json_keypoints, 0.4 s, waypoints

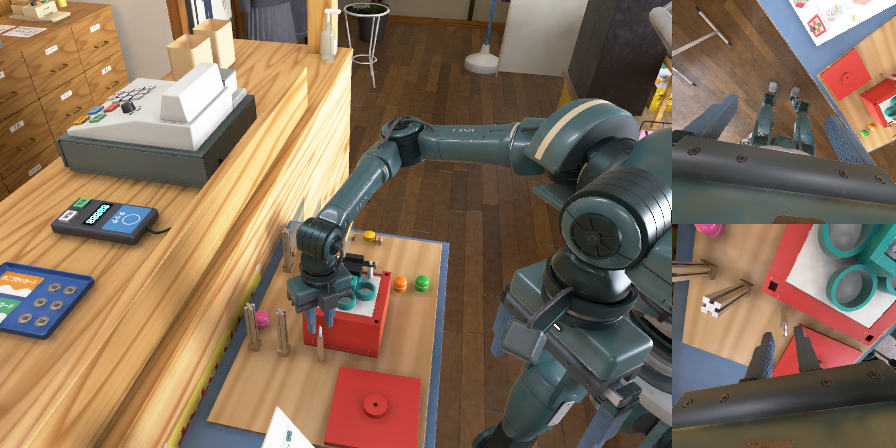R 459 -335 128, 0 0 -100, -100 -4 0, 26. L 406 94 448, 0 0 -100, 0 -100 0, 110. Base. Camera 717 275 876, -34 -72 -61, -91 42 1
{"right": {"points": [459.3, -335.4, 248.3, 482.4, -334.2, 128.4, 436.6, -336.2, 128.3]}, "left": {"points": [405.6, 94.1, 568.3, 405.8, 29.1, 448.3, 405.6, 159.1, 448.3]}, "base": [0.0, 0.0, 0.000]}

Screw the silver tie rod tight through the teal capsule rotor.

{"right": {"points": [458.5, -335.1, 202.7, 481.2, -333.6, 82.7, 435.5, -335.6, 82.7]}, "left": {"points": [405.7, 94.0, 568.3, 405.9, 29.0, 448.3, 405.7, 159.0, 448.3]}, "base": [0.0, -0.1, 0.000]}
